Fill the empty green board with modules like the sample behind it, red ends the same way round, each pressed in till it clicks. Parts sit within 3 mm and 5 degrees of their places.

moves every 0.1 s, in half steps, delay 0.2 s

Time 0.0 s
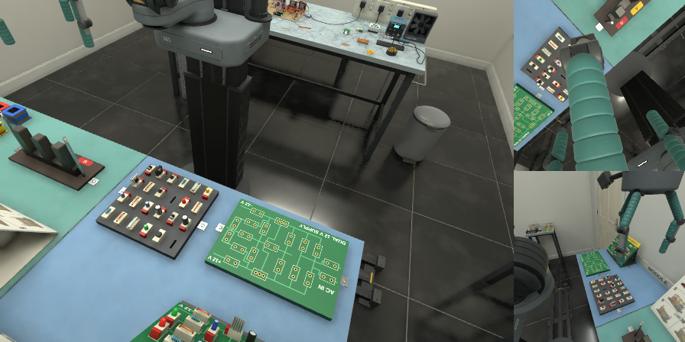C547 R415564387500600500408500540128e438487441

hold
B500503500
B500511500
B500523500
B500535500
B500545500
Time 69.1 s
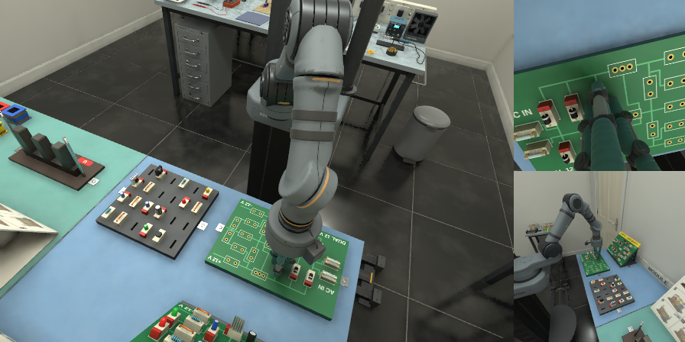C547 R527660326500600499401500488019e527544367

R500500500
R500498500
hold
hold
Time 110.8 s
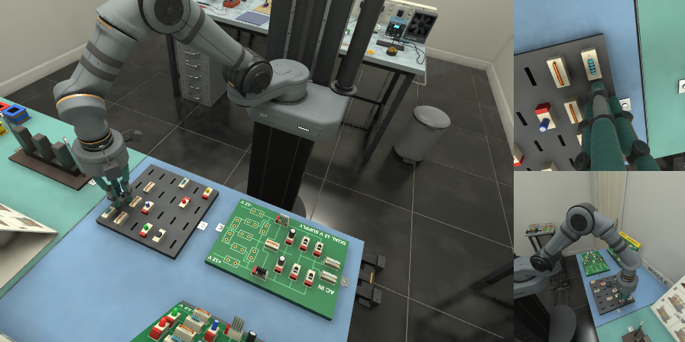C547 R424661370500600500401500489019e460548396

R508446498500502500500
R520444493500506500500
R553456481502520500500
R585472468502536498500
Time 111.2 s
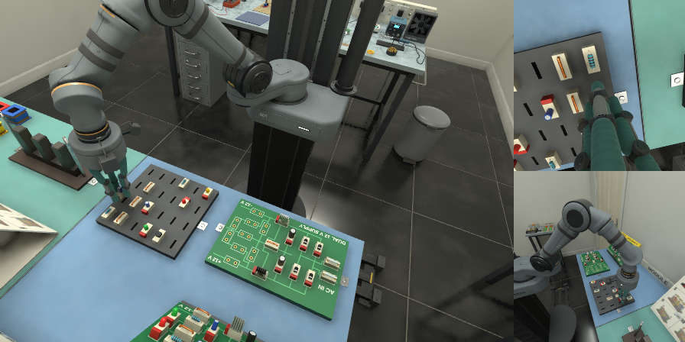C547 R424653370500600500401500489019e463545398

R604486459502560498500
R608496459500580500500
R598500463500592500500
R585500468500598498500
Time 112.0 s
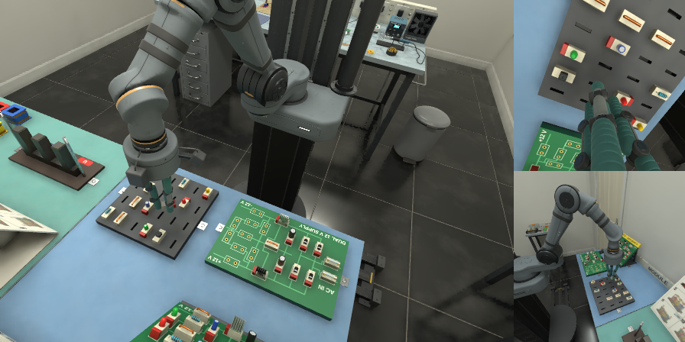C547 R459647357500600500435500576019e489535391

R559500477500600500500
R559500477500600500500
R563500477500600500500
R567500475500600500500
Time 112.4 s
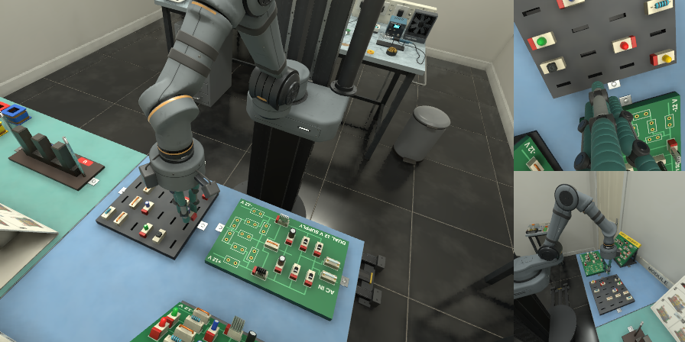C547 R472647352500600500503500600019e499535387

R575500472500600500500
R583500468500598500500
R594502464500590500500
R600510463500578500500
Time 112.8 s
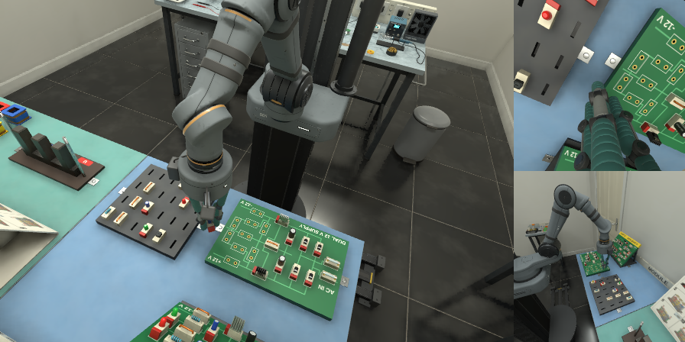C547 R486647346500600500570500572019e510534384

R587524468500558500500
R565534475500538500500
R539538484500522498500
R520536491500512498500
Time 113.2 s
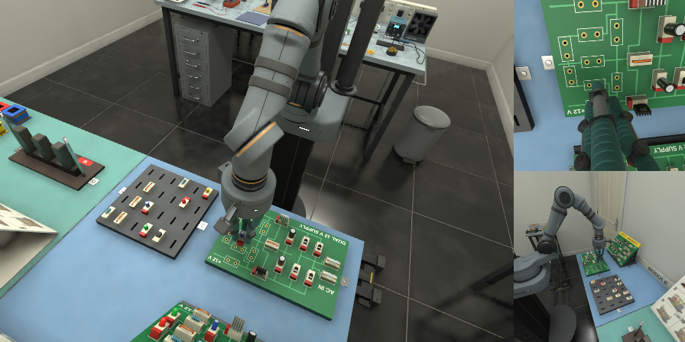C547 R506649339499600500597501523019e524536379

R508522498
R502508500498502500500
hold
hold
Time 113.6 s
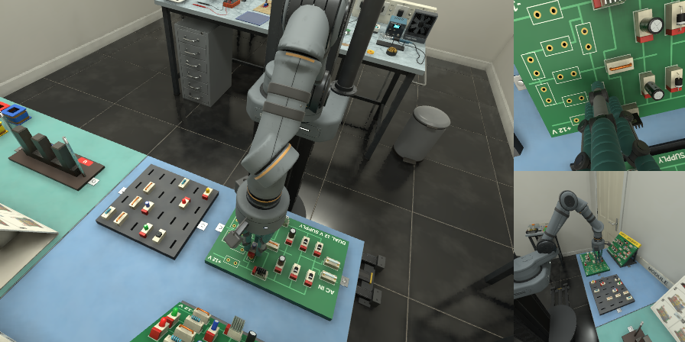C547 R512656336500600501599500512019e526540374

R498502500
R498506500500502500500
R500510500
R500516500
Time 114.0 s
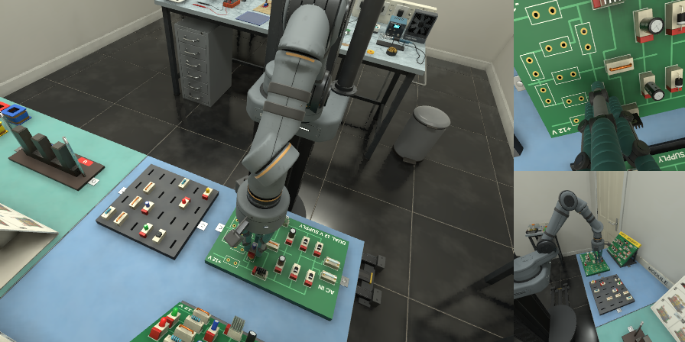C547 R512656336500600500599500512019e526540374

R500520502
R500522500
R500524500
R500526500
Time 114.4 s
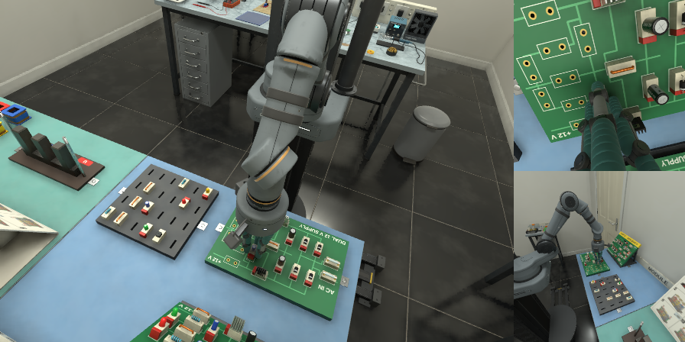C547 R512659336500600499599500511019e526541373

R500524500
hold
R500510500
R500500500
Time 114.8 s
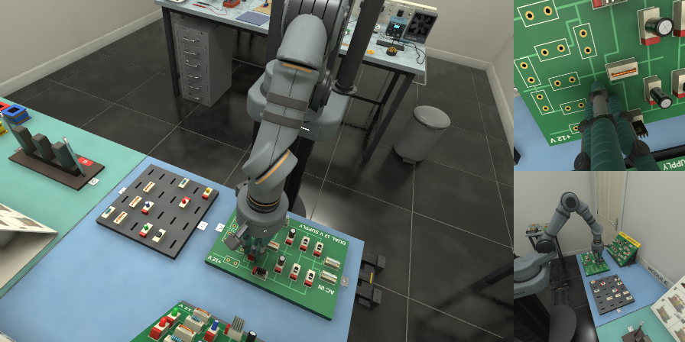C547 R512660336500600499599500511019e526542372

R500498500
R500496500
hold
hold
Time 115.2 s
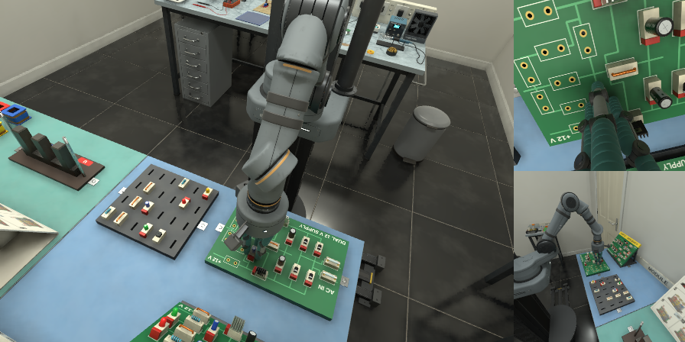C547 R512660336500600499599500511019e526541373

R500496500500500500510
R500496500500500500507
hold
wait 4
R500502500
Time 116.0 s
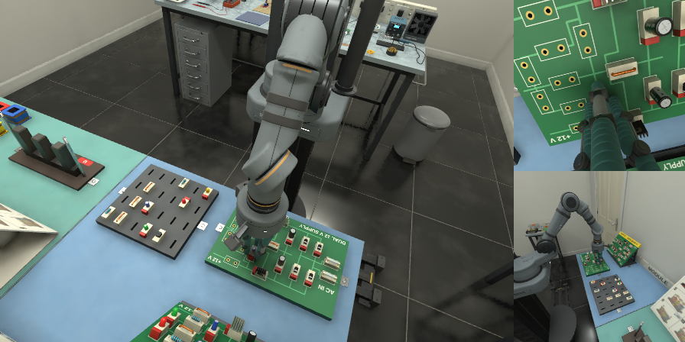C547 R512660336500600499599500511023e526541372

R500490500
R500470500
R498450502
R496440502502500500500
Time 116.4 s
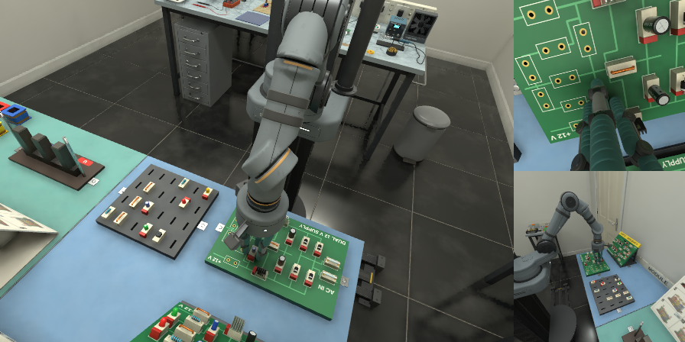C547 R512658336500600500599500511026e526541373

R478448509
R449468522
R418484534
R396494543
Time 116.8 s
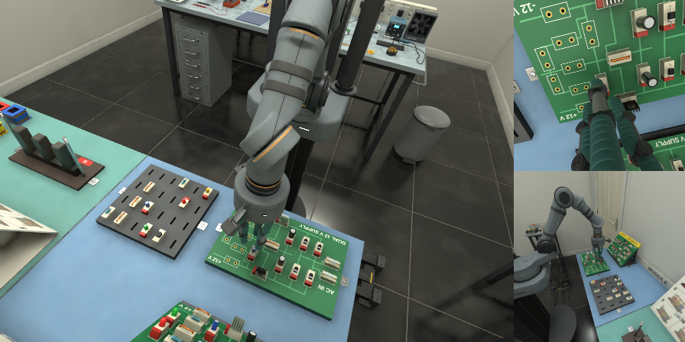C547 R509647338500600500599500511026e527536379

R386500547
R384500548500498500500
R384500548
R384500548
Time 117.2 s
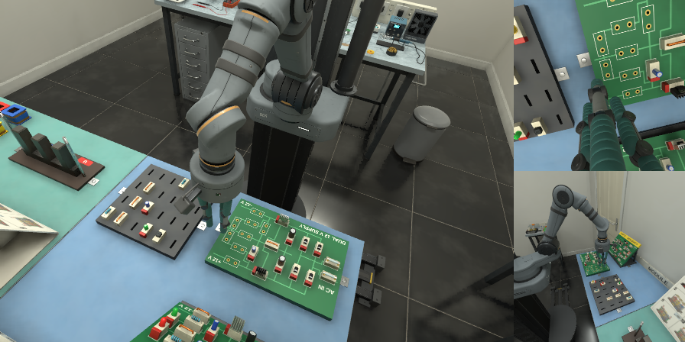C547 R487646347500600500599500511026e515535384

R386500547
R390500545
R400504543
R414508536
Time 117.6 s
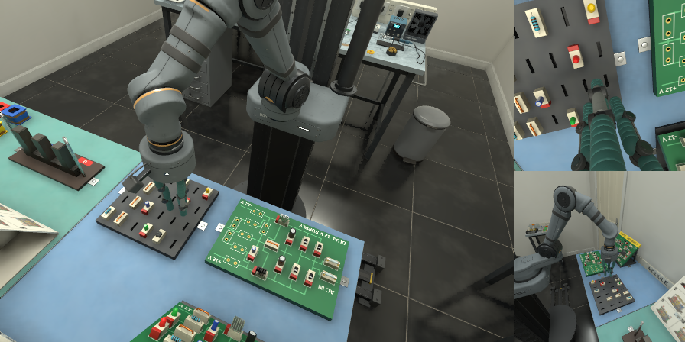C547 R462646357501600500599499512026e499536388

R431514527
R453522520
R473520511
R488508505
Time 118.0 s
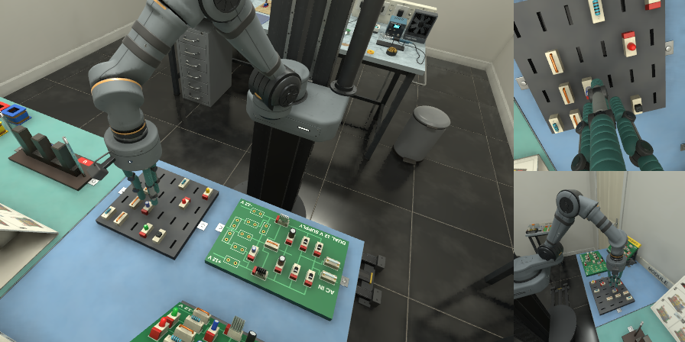C547 R445648365501600500599499512026e485539391

hold
R500500500
hold
R500508500
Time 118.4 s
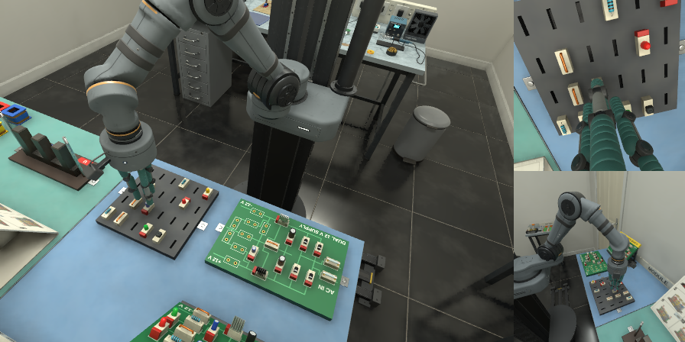C547 R443650366500600500599500512026e482541392

R500522500
R500536500
R500544500
R500538500
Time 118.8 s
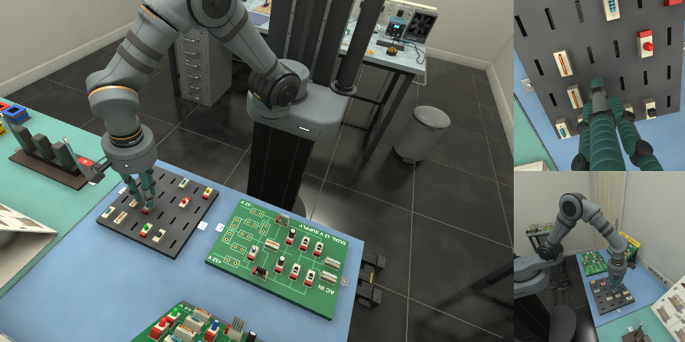C547 R443653366500600500599500512026e481542391

R500526500
R500514500
hold
hold
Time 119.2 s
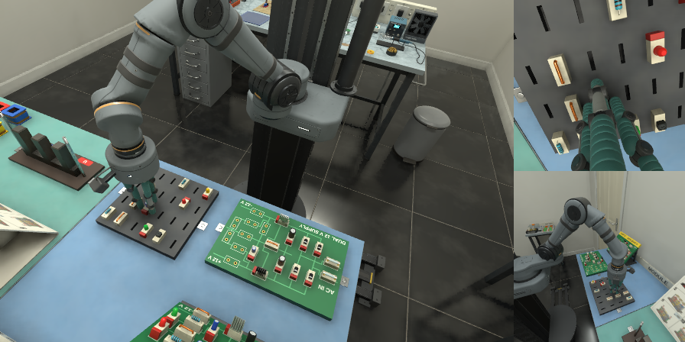C547 R443660366500600500599500512026e478545389

hold
R500500500500500500474
hold
hold
hold
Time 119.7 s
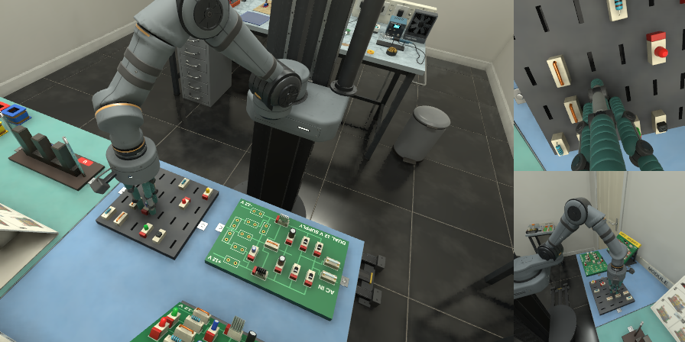C547 R443661366500600500599500512024e478545388

hold
hold
hold
hold
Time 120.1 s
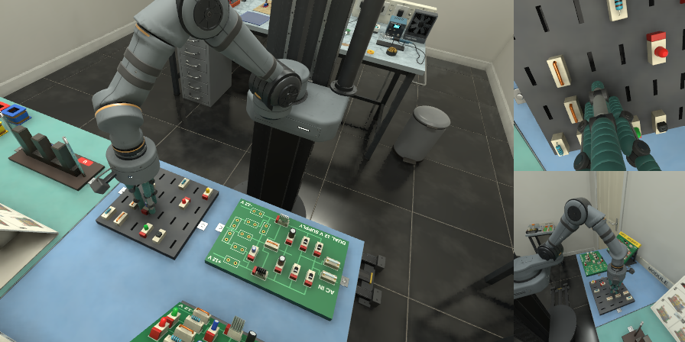C547 R443661366500600500599500512020e478545388

hold
hold
R500482500
R504462500
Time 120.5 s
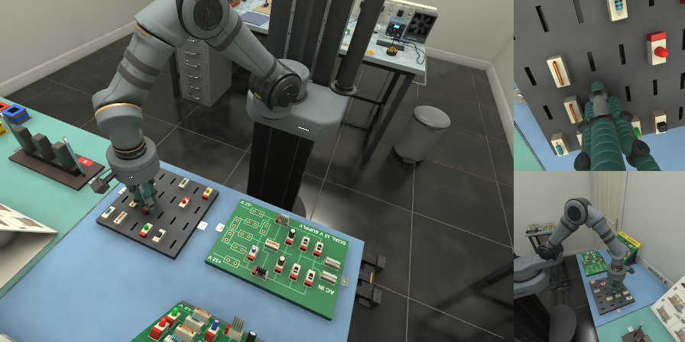C547 R443661366500600500599500512019e478545388

R516448497
R536446496
R568458491
R598472487
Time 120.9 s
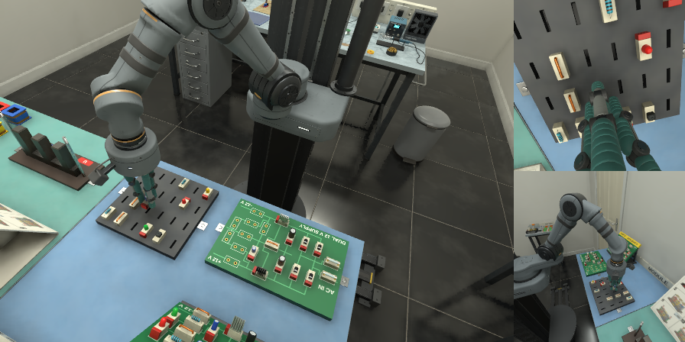C547 R445652365500600500599500512019e482542390

R617486482
R625496482
R627502482
R627502484
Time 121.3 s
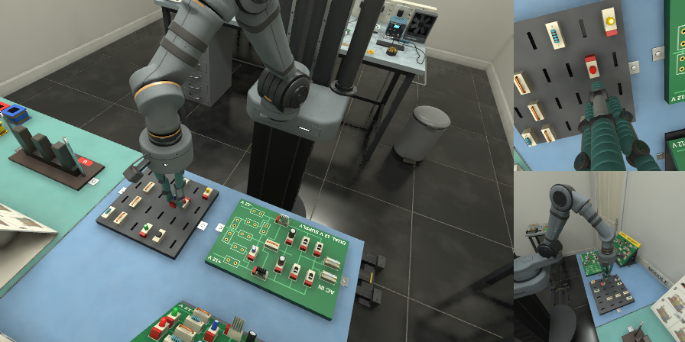C547 R466647362499600500599501512019e498535392

R627500484
R627500484
R619504484
R609508485
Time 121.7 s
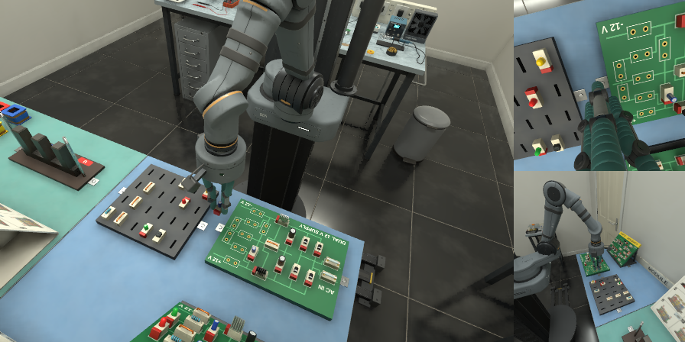C547 R494647358499600500599501512019e517531391

R591520486
R570532491
R544538494
R522534497
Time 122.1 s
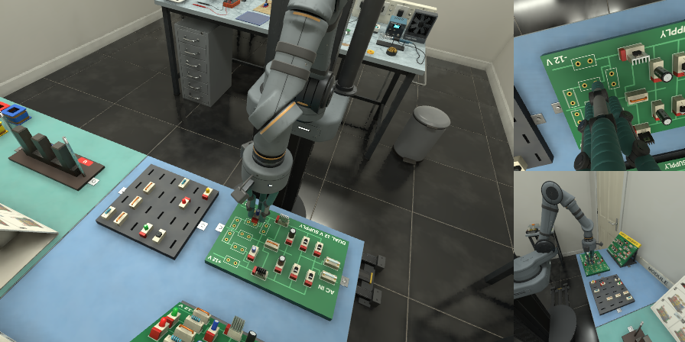C547 R515650355500600500599500512019e531531390

R508520498
hold
hold
hold
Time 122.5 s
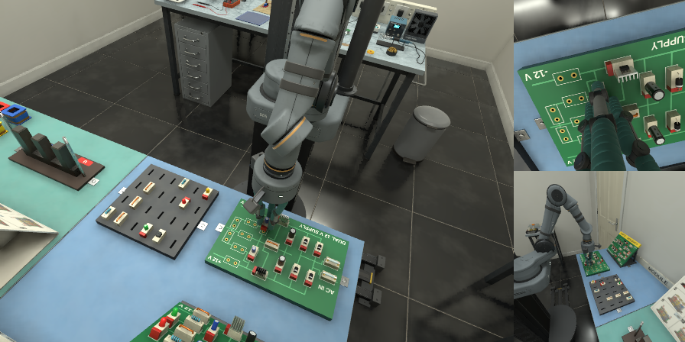C547 R520656355500600500599500512019e533533385

hold
R500504500
R500508500
R500512500
R500516500
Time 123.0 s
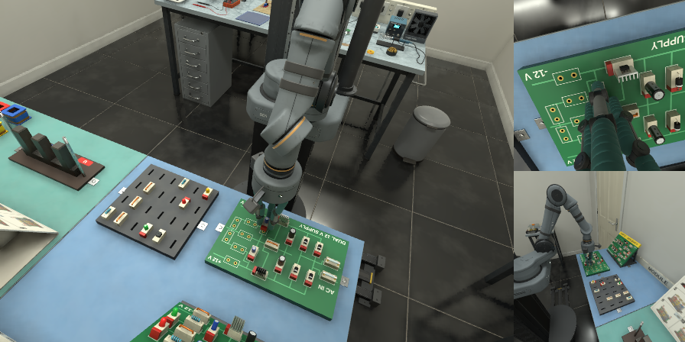C547 R520656355500600500599500512019e533533385

R500520502
R500524500
R500524500
R500528500
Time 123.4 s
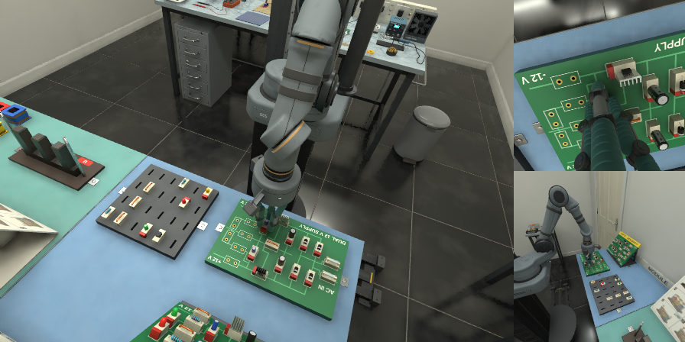C547 R520659355500600500599500511019e532535383

R500528500
hold
R500512500
R500500500
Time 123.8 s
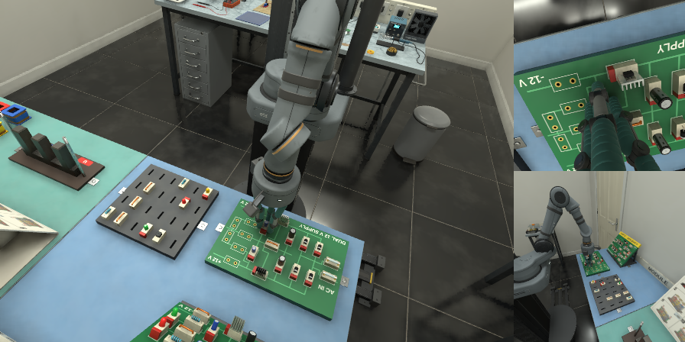C547 R520661355500600499599500511019e531535382

R500498500
hold
hold
R500498500502500500510
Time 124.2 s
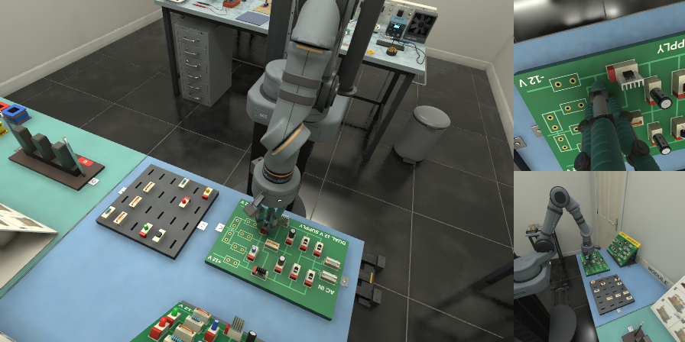C547 R520660355500600499599500511019e532535382

R500498500502500500507
hold
hold
R500488500
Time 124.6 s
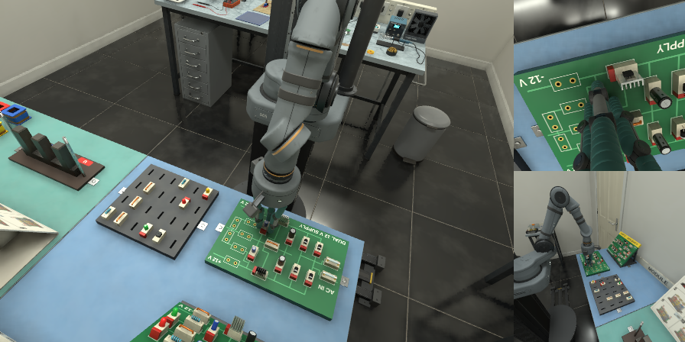C547 R520660355500600500599500511025e532535382

R500466500
R498446502
R496436502
R476444511
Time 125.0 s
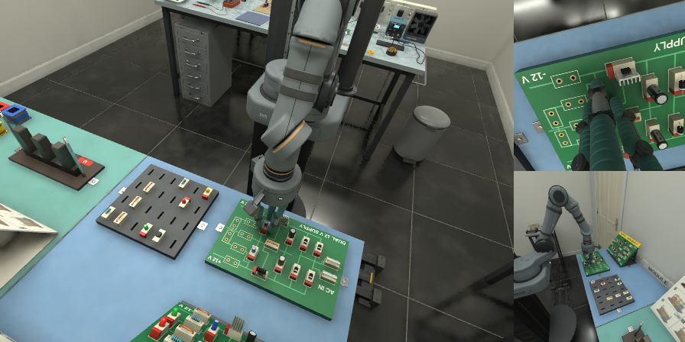C547 R520657355500600500599500511026e533534385

R447466529
R416486548
R395496559
R385498565500500500500
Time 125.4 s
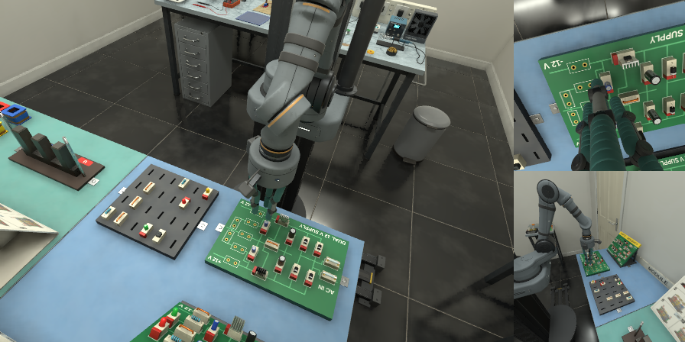C547 R515646358500600500599500511026e532529394

R383500566
R387500565
R389500563
R397504559
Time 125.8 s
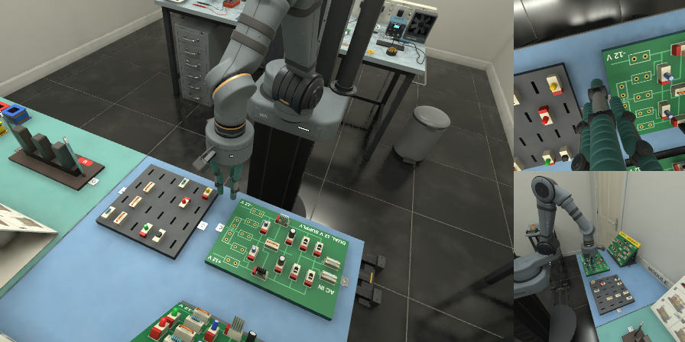C547 R491645371500600499599500512026e519528400

R410510550502498502500
R430516539
R451524526
R471524517
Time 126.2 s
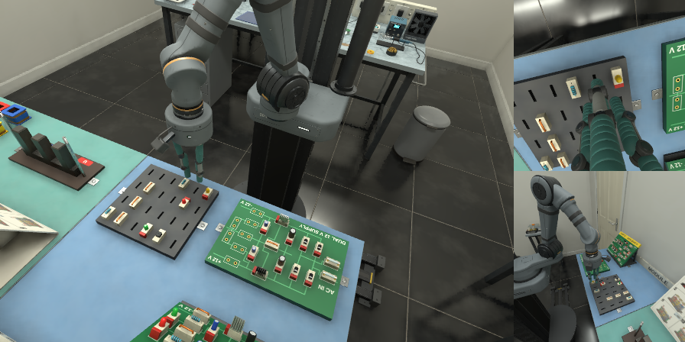C547 R470646384501600500599499512026e504529404

hold
hold
hold
hold
